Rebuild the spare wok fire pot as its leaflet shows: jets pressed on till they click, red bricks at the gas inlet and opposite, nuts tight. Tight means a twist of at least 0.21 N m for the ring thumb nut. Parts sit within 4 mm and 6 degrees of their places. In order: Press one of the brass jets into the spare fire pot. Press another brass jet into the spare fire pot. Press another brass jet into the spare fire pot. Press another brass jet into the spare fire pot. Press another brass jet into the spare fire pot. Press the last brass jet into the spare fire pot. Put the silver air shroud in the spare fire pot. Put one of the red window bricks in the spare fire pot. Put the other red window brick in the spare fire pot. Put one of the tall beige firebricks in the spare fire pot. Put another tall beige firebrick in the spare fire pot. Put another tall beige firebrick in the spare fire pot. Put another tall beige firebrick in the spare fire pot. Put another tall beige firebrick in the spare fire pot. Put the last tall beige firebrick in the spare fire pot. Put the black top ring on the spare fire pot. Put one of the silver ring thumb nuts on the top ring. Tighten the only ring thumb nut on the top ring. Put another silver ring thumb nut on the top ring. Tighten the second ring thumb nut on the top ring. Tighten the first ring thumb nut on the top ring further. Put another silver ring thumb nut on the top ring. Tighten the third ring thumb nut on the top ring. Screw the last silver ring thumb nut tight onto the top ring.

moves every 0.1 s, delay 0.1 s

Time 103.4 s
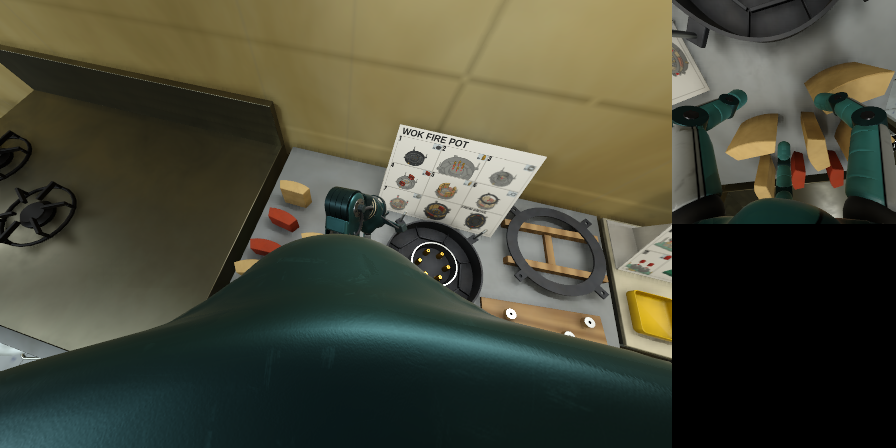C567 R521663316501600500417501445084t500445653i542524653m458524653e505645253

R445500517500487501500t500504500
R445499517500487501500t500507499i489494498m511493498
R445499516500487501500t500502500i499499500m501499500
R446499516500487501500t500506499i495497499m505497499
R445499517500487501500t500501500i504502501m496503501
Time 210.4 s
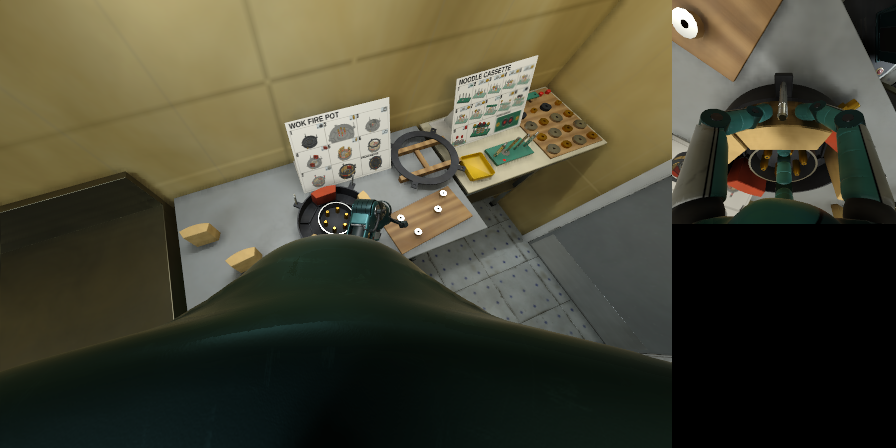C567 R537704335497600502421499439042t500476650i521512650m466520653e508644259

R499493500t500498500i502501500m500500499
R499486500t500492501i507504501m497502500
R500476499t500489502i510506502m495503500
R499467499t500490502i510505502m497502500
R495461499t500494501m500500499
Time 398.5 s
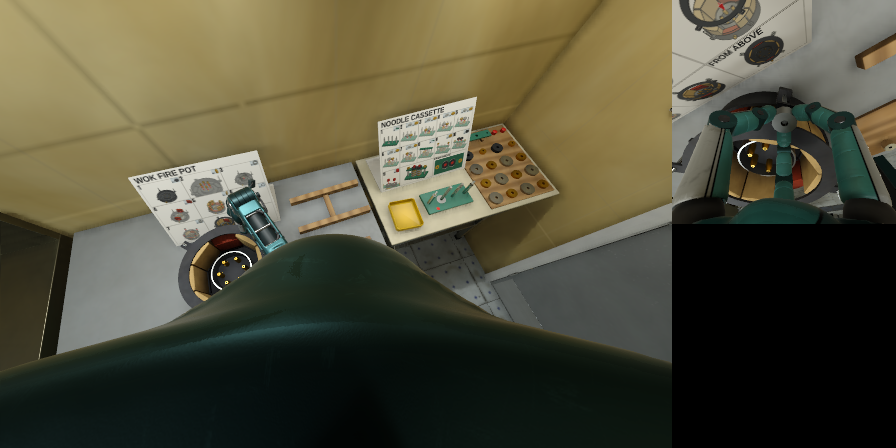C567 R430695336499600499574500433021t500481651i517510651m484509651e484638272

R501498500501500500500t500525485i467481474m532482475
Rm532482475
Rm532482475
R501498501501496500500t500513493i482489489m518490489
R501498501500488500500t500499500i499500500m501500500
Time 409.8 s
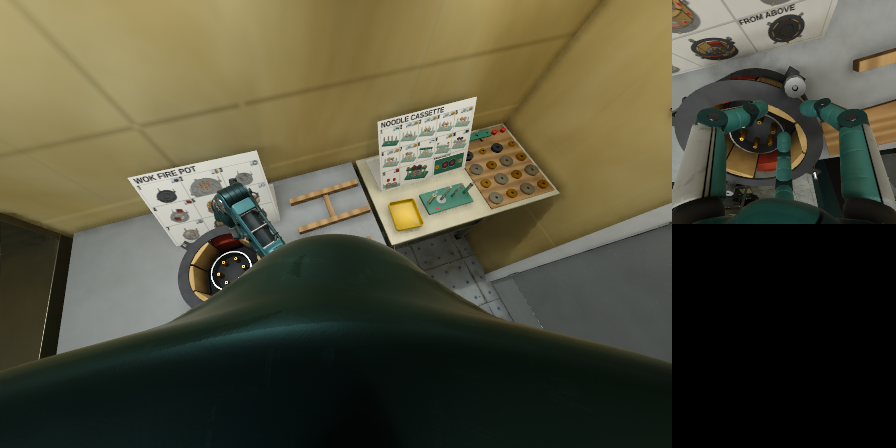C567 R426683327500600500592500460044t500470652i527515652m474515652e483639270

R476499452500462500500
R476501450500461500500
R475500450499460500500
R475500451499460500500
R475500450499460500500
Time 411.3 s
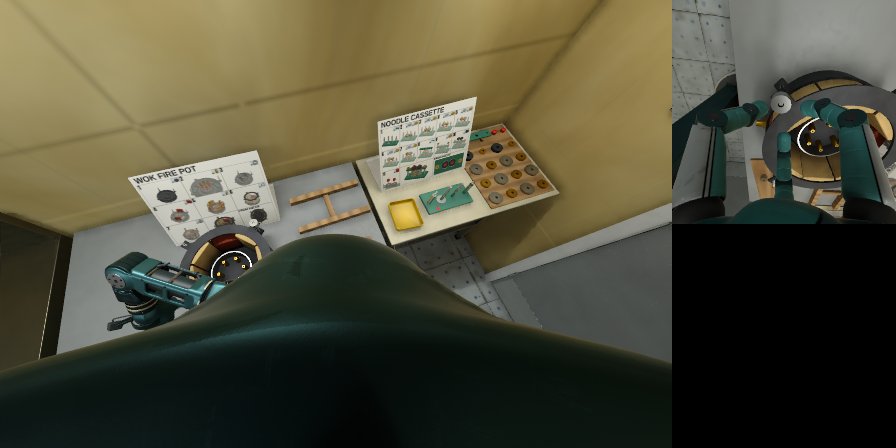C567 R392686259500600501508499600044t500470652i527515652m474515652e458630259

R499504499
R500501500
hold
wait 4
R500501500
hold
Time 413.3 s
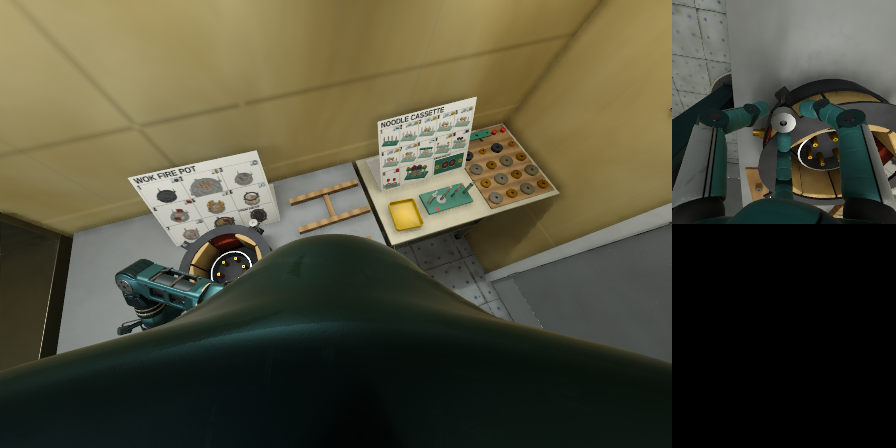C567 R391695258501600500506500600039t500472652i524514652m476514652e456629258

R501500500500509500500t500511500i489494500m510494500
R500499500500524500500t500505497i493496496m506497496
R500500501500539500500t500516491i479488486m520488486
R501501501500547500500t500526483i468482474m532481474
R501500500500548501500t500527483i467481472m535480472
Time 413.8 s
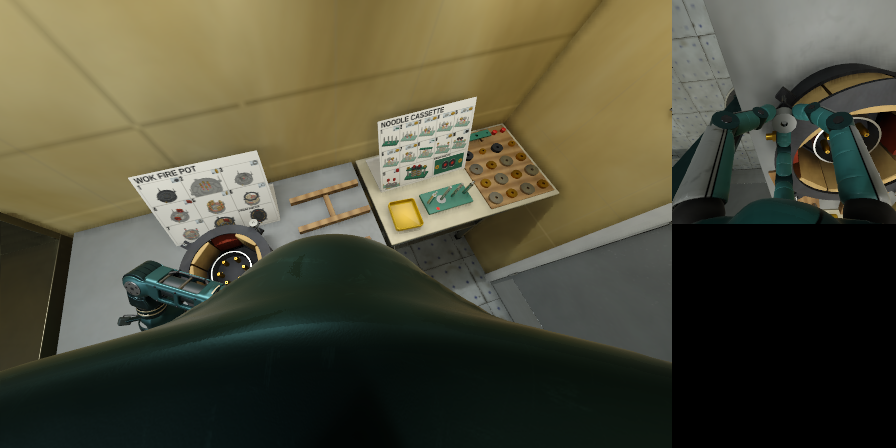C567 R392695258501600500539499592023t500481652i517510653m482510652e462633257

R502499500500549501500i468481474
R502499500500550501500t500525484
R502499499500550500500
R502498499500546500500t500525485
R501498499500529501500
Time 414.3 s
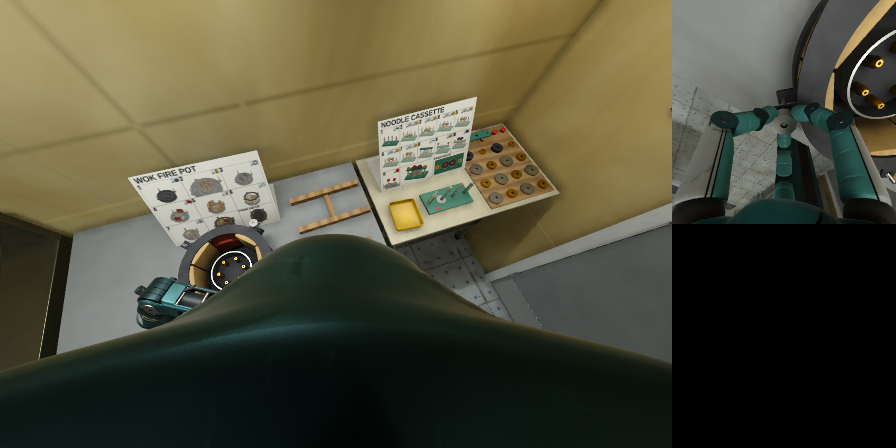C567 R392695258501600499595499530021t500482651i516509651m482510652e473639251

R501498498501512501500
hold
hold
R501498499500499500500t500519489i474486482m528484481
R501498499500498500500t500507497i490495495m510494495
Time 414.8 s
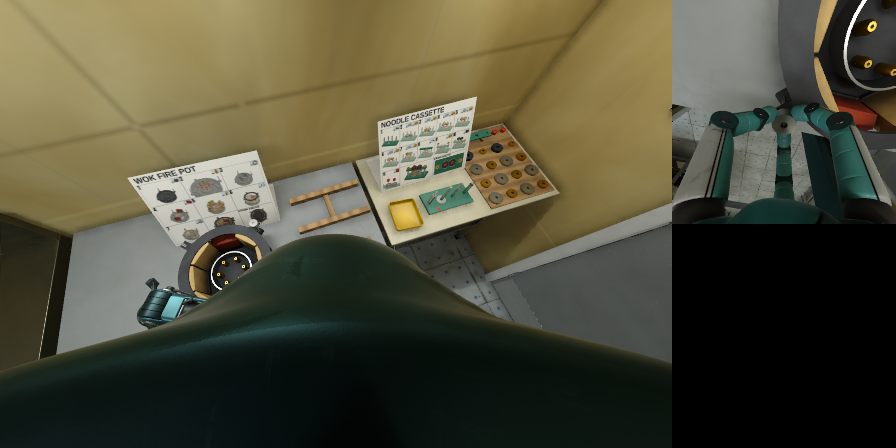C567 R392695258500600500600500505021t500482651i516509651m482510652e475640249

R501499499500497500500t500499500i501500500m500500501
R501499499500494500500t500499500m499500500
R501499499500477500500t500499500i501500500m499501500
R501500499500458499500t500499499i501501499m498501499
R501500500500447500500t500495500i505503500m495503500
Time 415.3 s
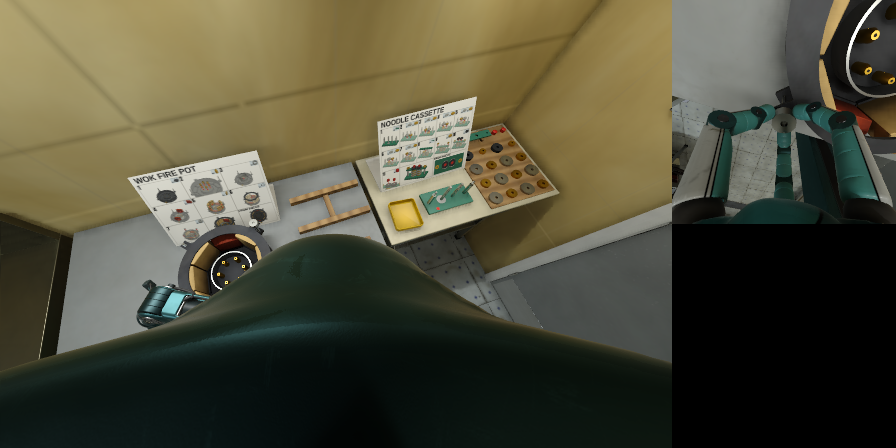C567 R392695258500600500598500521027t500478652i518511652m481511652e474640250

R500500501499446500500t500498500i501501500m502499500
R499499501499464501500t500497501i501501500m508495500
R498499500500487500500t500498501i501500500m510494500
R500500500500501500500t500503499i496497498m504498498
R500499500500506500500t500515494i481489491m517490489
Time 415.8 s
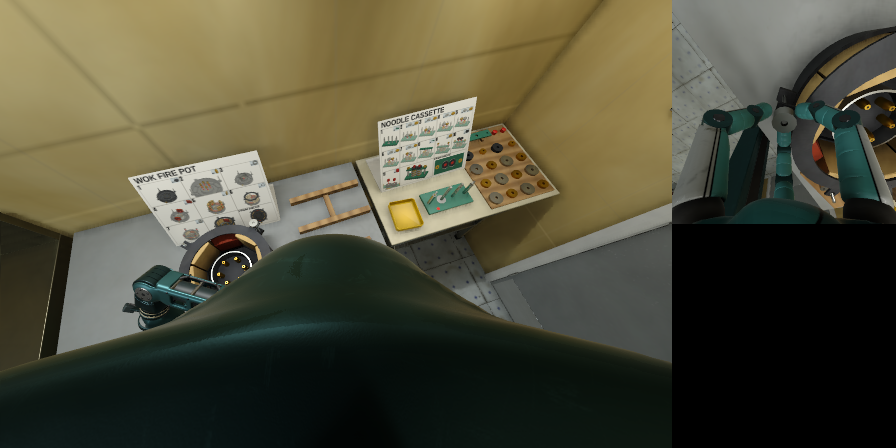C567 R392695258500600500562500579030t500474652i521512652m483510653e467636255

R499500501500517500500t500526487i469482480m529483477
R499500500500529500500t500526485i466481475m532481473
R499499500500536500500t500522488i471483479m530483477
R499499499500539501500t500525485i470483477m532482474
R498499499501539501500i470483478m531482475
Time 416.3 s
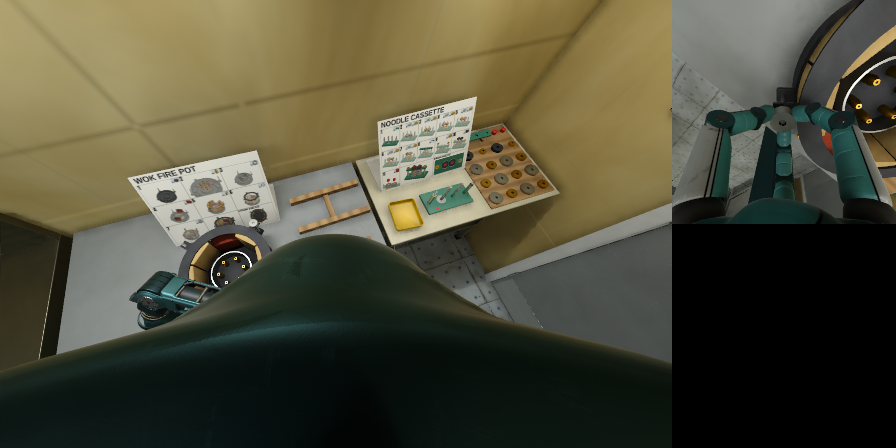C567 R392695258501600499585500552021t500479651i516509650m485509651e471638252

R498499499501537501500
R497498500500526501500
hold
hold
hold
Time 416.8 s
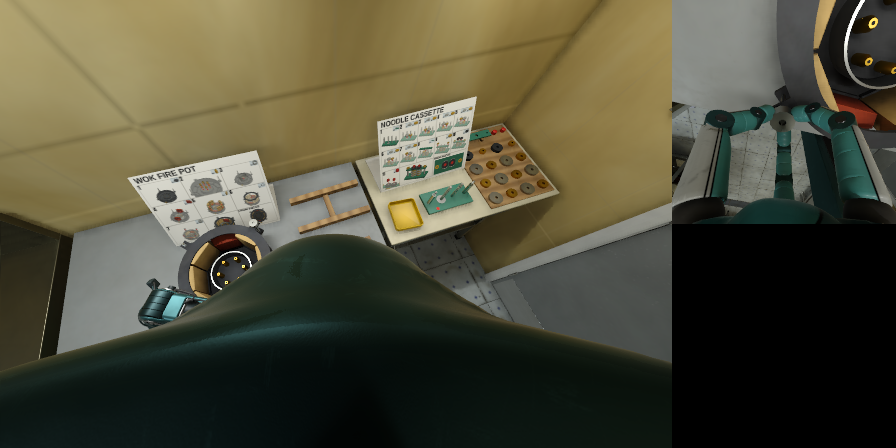C567 R392695258500600499600500506021t500479650i516509650m485509651e475640249

R497498500501500500500t500515493i482490490m518489489
R497498500500499500500t500501499i498499499m502499499
R498499501500498500500t500499500i501500500m499500500
R498499501500494500500t500499500i501500500m499501500
R498499500500477500500t500498500i501500500m499500500
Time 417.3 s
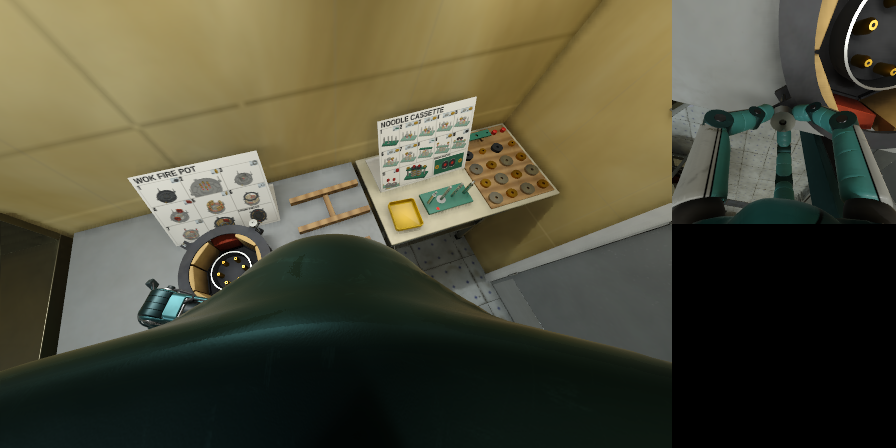C567 R392695258500600499600500508025t500477651i518510651m483510652e474640250

R499500500500458500500t500498500i501501500m499501500
R499500501500447500500t500494501i505503500m492504500
R499500501500446500500t500498502i503502502m500500501
R499499500499464501500t500506502i503502502m507496501
R500500500499487500500t500510501i502501501
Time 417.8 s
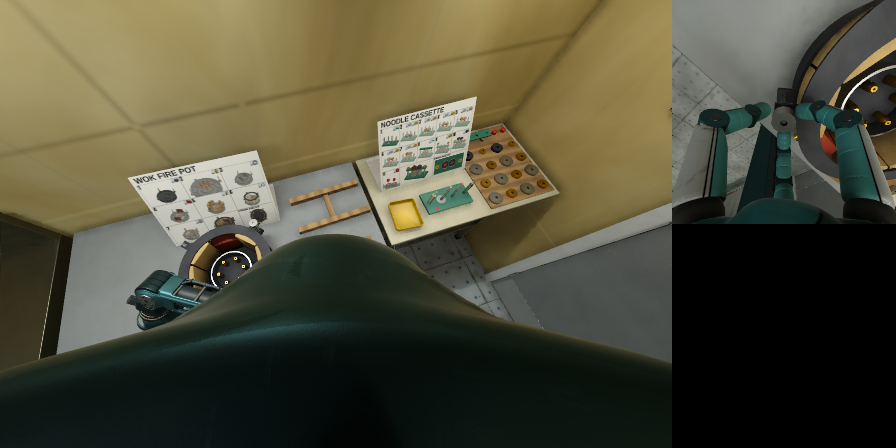C567 R392695258501600500577499563034t500473651i521512651m479512652e468637254

R501500500500501500500t500513500m500500499
R500500500500506500500t500502498i495497498m506497496
R500500501500517500500t500511493i481489492m519489489
R500500502500529500500t500520487i471483483m531483480
R499499501500536500500i475486485
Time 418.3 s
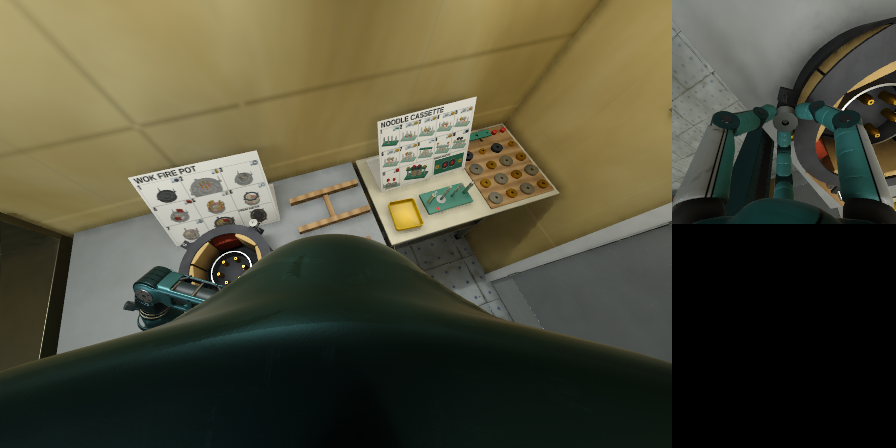C567 R392695258501600499570500572024t500480652i519511651m483510652e468637255

R499499501501538500500t500522487i474485483m529483479
R499499502501540500500t500524486i470483480m530482477
R499499503501538501500t500526484i467481476m532481474
R499499503500526501500i467481475
R500498503500512501500
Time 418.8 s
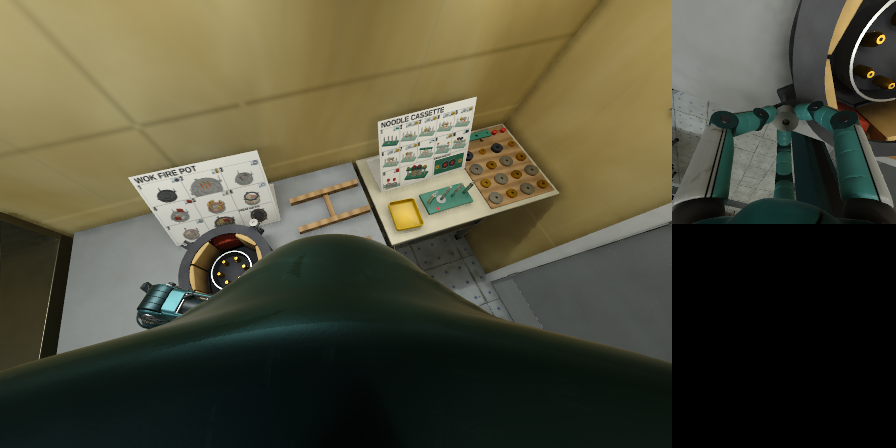C567 R392695258501600499599499515021t500482651i519511651m486508651e474640250

hold
hold
Rt500520489i472483482m527484481
R501498503501502500500t500508496i488493494m511493494
R501497503t500499500i500500501m500500501
R501497503t500499500i501500500m499500500
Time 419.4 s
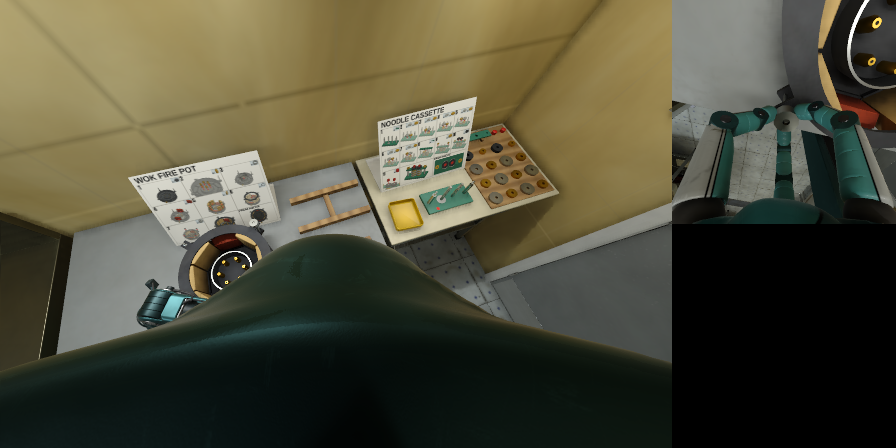C567 R392695258500600499600500507022t500482651i520511651m486508652e475640250

R501495503500500500500t500499499i501501499m499500499
R501492502500498500500t500499499i502501499m500500498
R500487501500496500500t500497499i505503500m496502499
R500484500500495500500t500492500i506503501m491505499
R500484500t500493501i504502501m491505500
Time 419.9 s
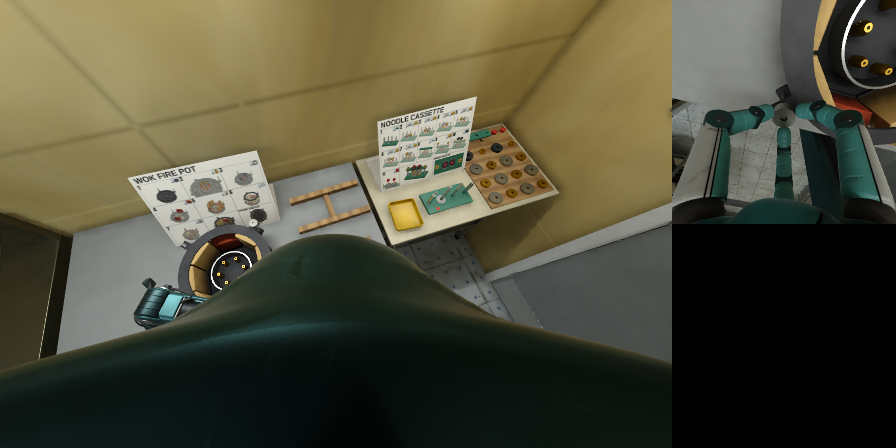C567 R392692258500600499600500509030t500477651i522513651m482510652e474640250

R501485501m495503501
R506482504500501500500
R512479509500502500500t500497501i502501501m498501501
R520476515500504500500
R528476521500506500500
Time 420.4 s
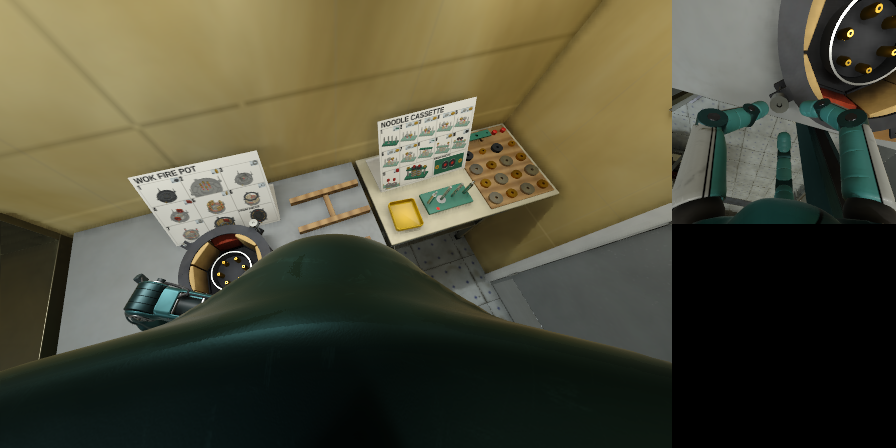C567 R394682260500600499599500510044t500470652i526515652m474515652e475640250

R536481526500508499500
R542487530500509499500
R546492531500511499500
R548495530500513499500
R549499527500515499500
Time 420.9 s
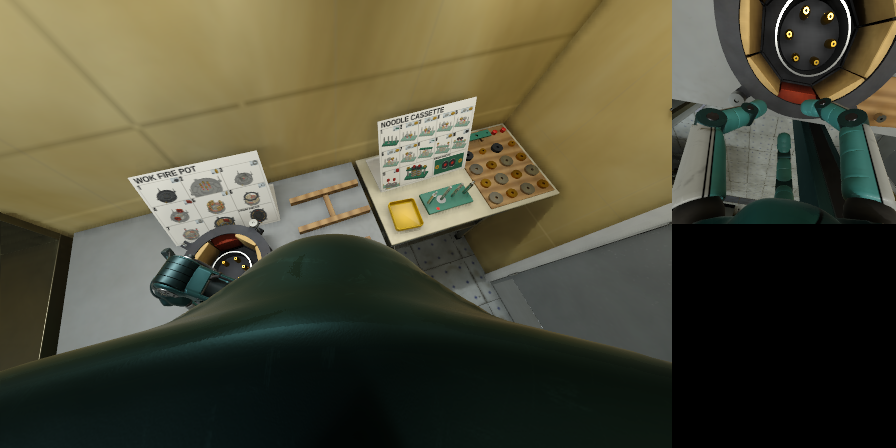C567 R413673273499600499600501496047t500468653i528516653m473516653e487643252

R550503525501516499500
R552506522501516499500
R552507520500517499500
R553508517500518499500
R554509515501519499500
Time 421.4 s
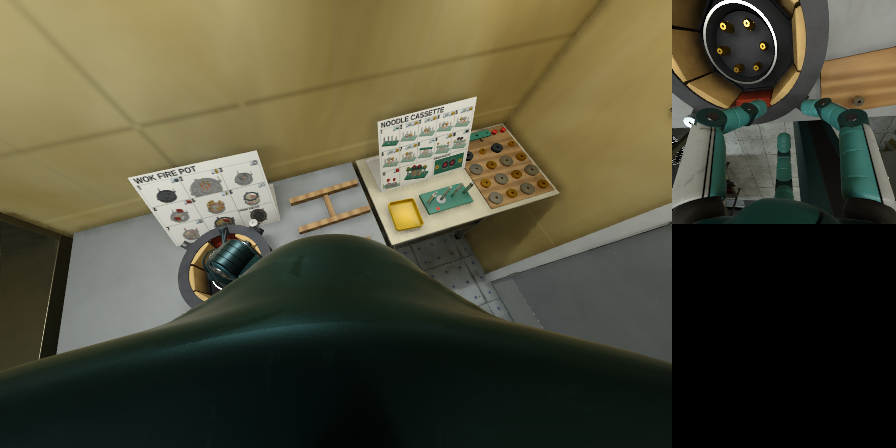C567 R439675286499600499595500468047t500468653i528516653m473516653e504645245

R554510515501520499500
R553511516501521499500
R552512518500523499500
R552514520500525499500
R549516523501525499500
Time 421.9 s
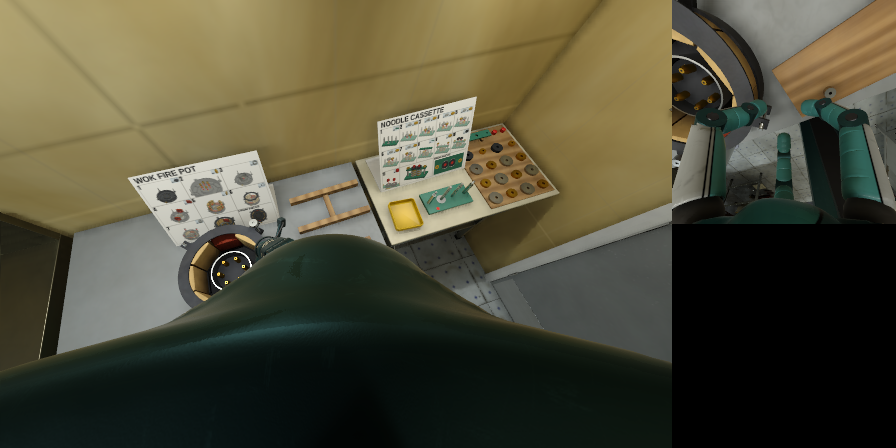C567 R466680294499600499577500436047t500468653i528516653m472516653e513644230

R547519524501525499500
R545523524501522499500
R544527523500520499500
R543531523500517499500
R542534522501516499500
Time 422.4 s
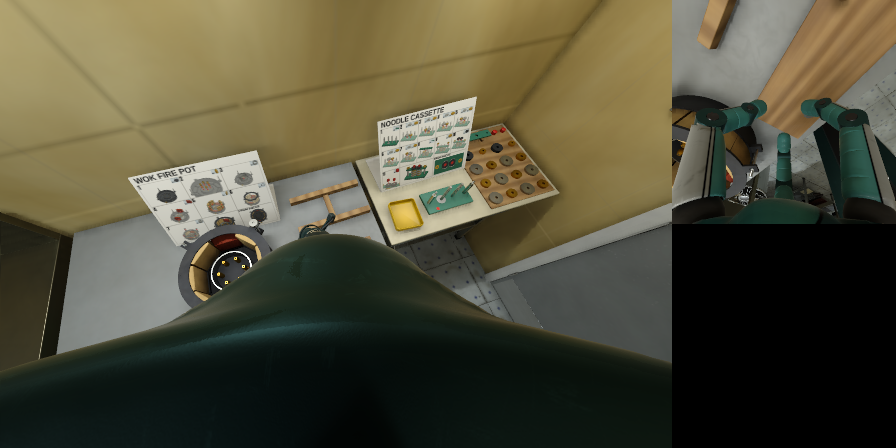C567 R491690306499600499544500410047t500468653i528516653m472516653e506643226

R542534521501515499500
R542532521501515499500
R543527522501516499500
R544522522500516499500
R540516520500514499500
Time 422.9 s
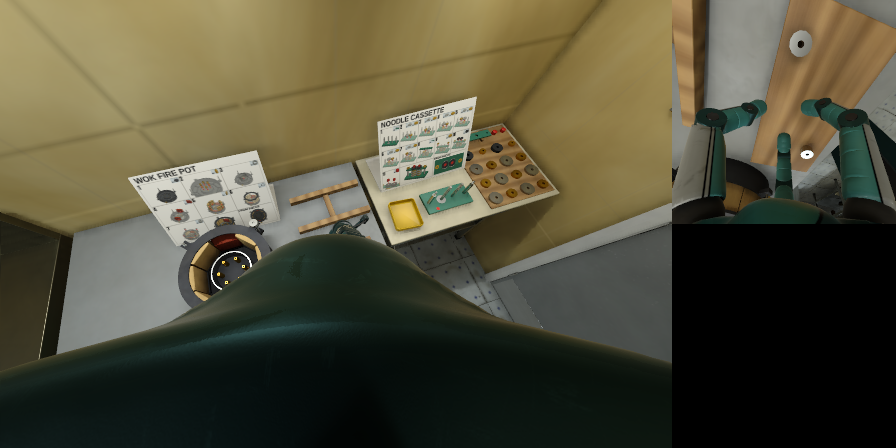C567 R512706316498600500517500401047t500468653i528516653m472516653e502645235

R534511517501511499500
R524507512501508499500
R516503508500506499500
hold
R502500501500501499500
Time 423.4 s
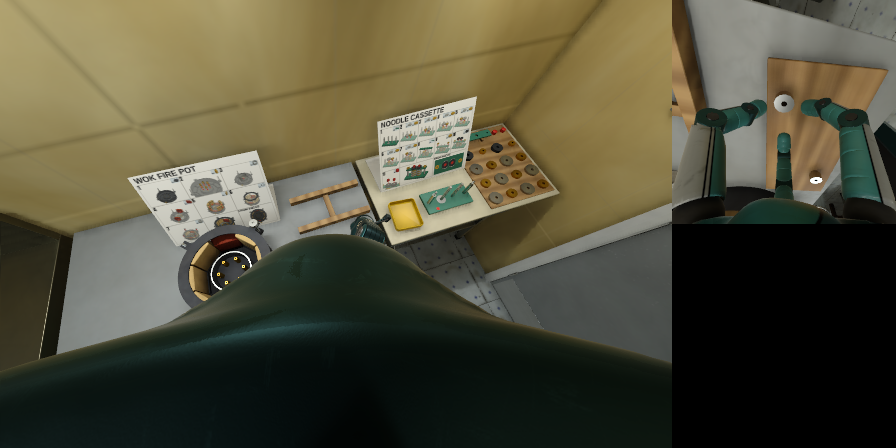C567 R528711324499600500498500400047t500468653i528516653m472516653e504645245

hold
hold
hold
R500505500
R500511500
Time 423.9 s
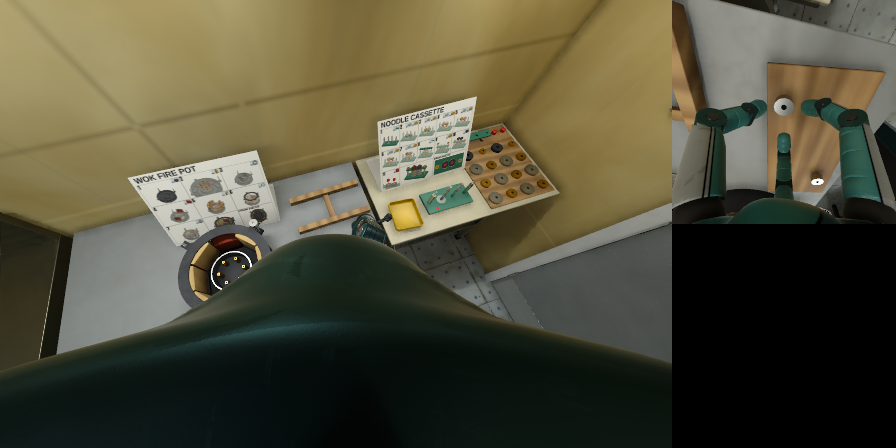C567 R528711324500600500498500400047t500468653i528516653m472516653e504645246

R500518500
R500521500t500503500i497498500m503498500
R500518500501500499500t500509500i492495500m508496500
R500512500t500512500i489493500m511494500
Rt500513500i488493500m511494500
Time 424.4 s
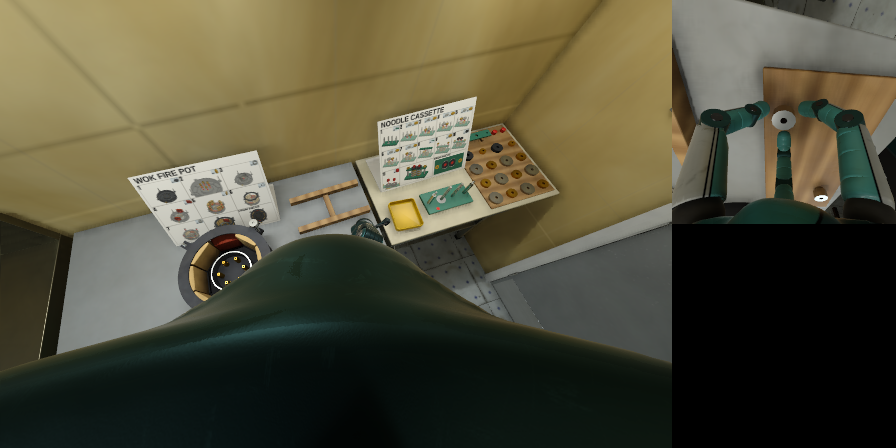C567 R528720324500600500498500400036t500474653i523513653m477513653e505645247

Rt500504500i497498499m503498499
R500500500t500508495i488493493m512493493
R499500501500499500500t500520488i475485482m525485482
R497498503500496500500t500529481i465480471m535480472
R493494506500491500500i466481473m534481474
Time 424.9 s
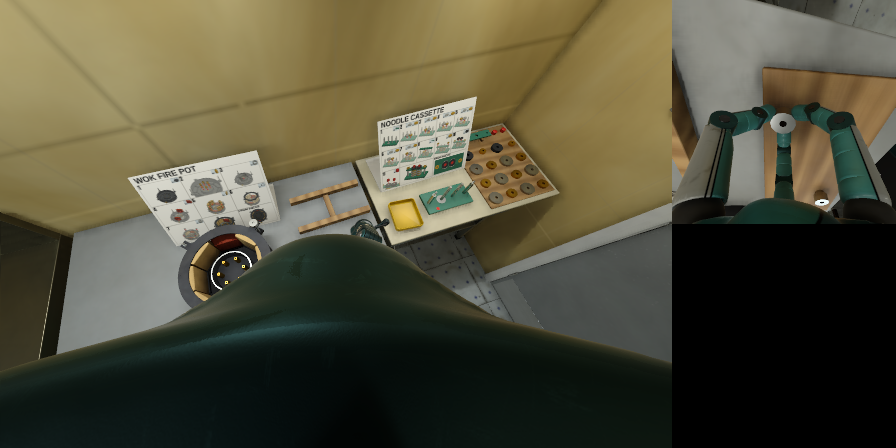C567 R528721324500600501499501400022t500480652i516509652m483510651e505645247

R488489512500484500500t500528483i467481474m533481475
R482484517501476500500
R476479523501468500500
R472475527501461500500
R469473530501458500500
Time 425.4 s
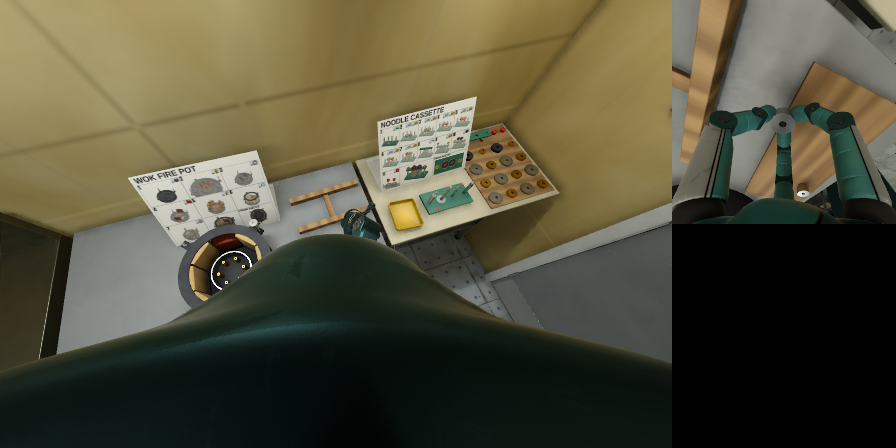C567 R519714333501600502539501408021t500480651i516509651m484509651e506645252

R467472531502456500500
R466471531502455500500
R467471531501455500500
R467471531501455499500
R467471531501456499500
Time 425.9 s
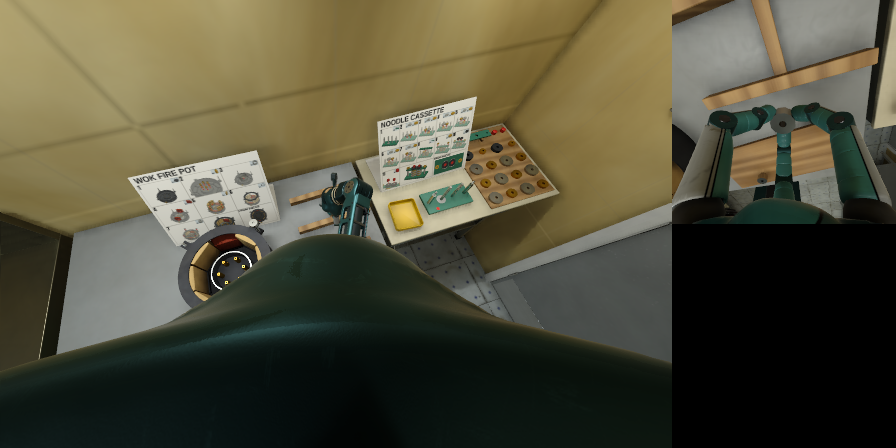C567 R502699349500600505593502463021t500480651i516509651m484509651e509641271

R468472530501457498500
R469473529502459498500
R473477525501464498500i468481475m532481476
R479481520501471499500
R485486514501480499500
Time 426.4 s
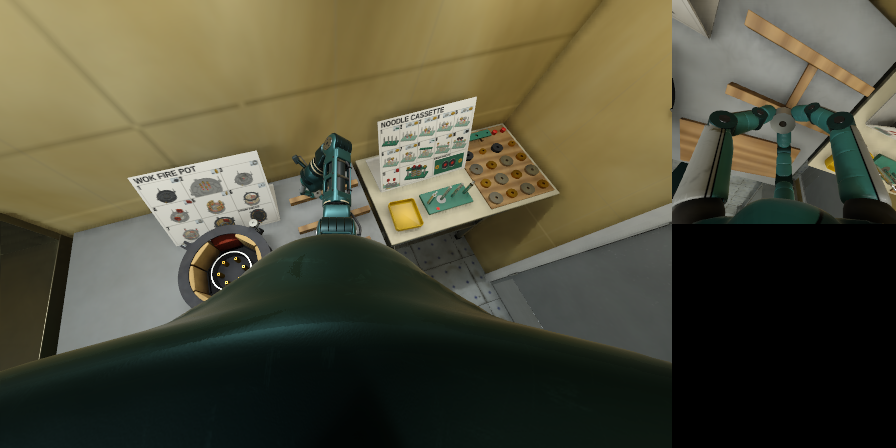C567 R487686363499600507594498534021t500480651i516509651m484509651e505628297

R491491509501487499500
R496495504500494500500
R499498501i468480475m532480475
Ri468480476m532480476
R500500500500500500500i468480476m531480476
Ri468480475m531480476
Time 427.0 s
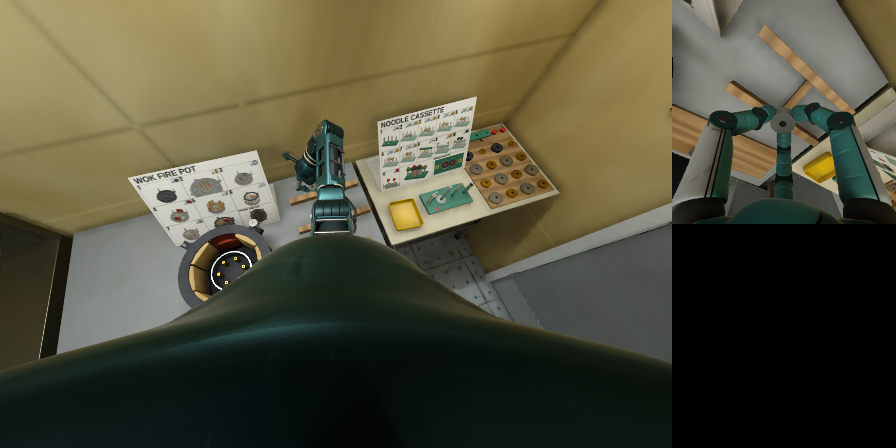C567 R483683366499600508587497548021t500480651i516509651m484509651e502621304

Rt500529483i468480475m531480476
Ri468480475m531480476
Ri468480475m531480476 B500500496
Ri468480475m531480476 B500500488
Ri468480475m531480476 B500500478
R501500500i469480475m531480476 B500500470
Ri469480475m531480476 B500500462
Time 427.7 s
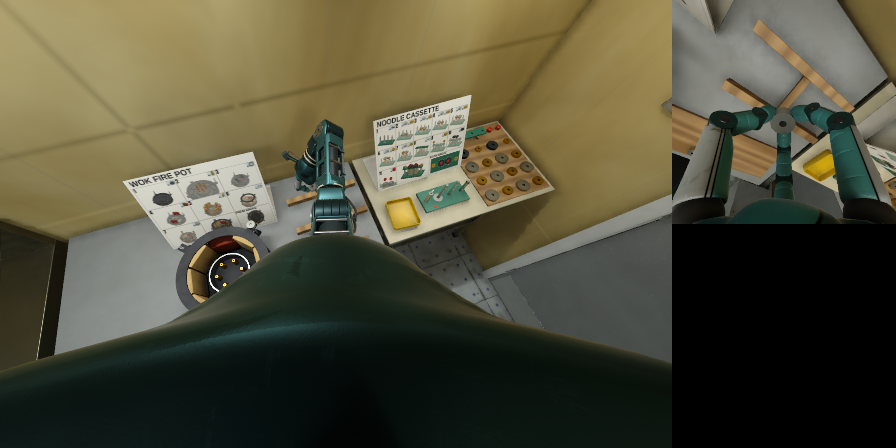C567 R483683366499600508587497548021t500480651i516509651m484509651e502621304

R502499500i469480475m531480476 B500500454
Rt500529482i469480475m531480476 B500500446
Ri469479475m531480476 B500500439
Ri469479475m531480476 B500500433
R501500500i469479475m531479476 B500500429
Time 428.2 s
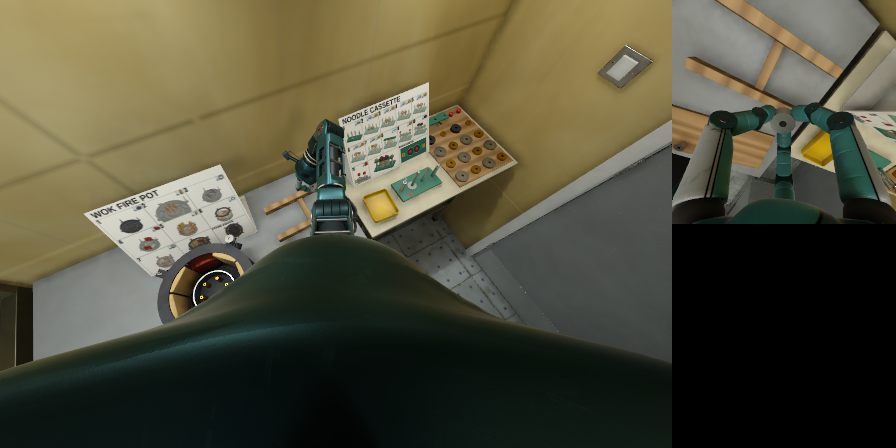C567 R484683366499600508587497548021t500480651i516509651m484509651e504621304

Ri469479475m531479476 B500500424
Ri469479475m531479476 B500500420
Ri469479475m531479476 B500500417
Ri469479475m531479476 B500500415
Ri469479475m531479476 B500500414
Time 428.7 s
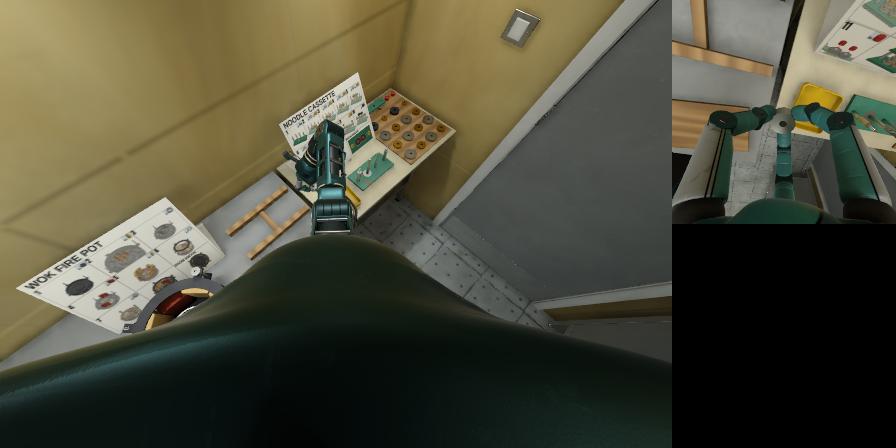C567 R484683366499600508587497548021t500480651i516509651m484509651e502621304

Ri469479475m531479476 B500500413
Ri469479475m531479476 B500500414
Ri469479475m530479476 B500500415
Ri469479475m530479476 B500500418
Ri469479475m530479476 B500500422
